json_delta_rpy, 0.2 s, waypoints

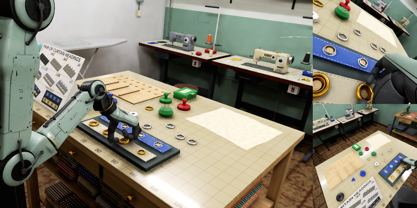R 243 312 30, 0 -1 -100, 81 59 0, 22, tips 22 28 129, 22 85 131, 8 52 89, -14 48 80. Base. Camera 540 -622 595, -18 91 -37, 97 22 7

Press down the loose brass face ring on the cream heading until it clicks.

{"arm": {"rotation": {"roll": 0.1, "pitch": 0.1, "yaw": 0.3}, "grip": 0.18, "thumb": {"thumb_x": 0.0, "thumb_y": -1.0, "thumb_z": 0.0}, "index": {"index_x": 0.0, "index_y": -1.0, "index_z": 0.0}, "middle": {"middle_x": 0.0, "middle_y": 0.6, "middle_z": -0.2}, "ring": {"ring_x": 0.0, "ring_y": 0.0, "ring_z": 0.2}}, "base": {"forward": -0.2, "left": 0.0, "turn_left": 0.1}}
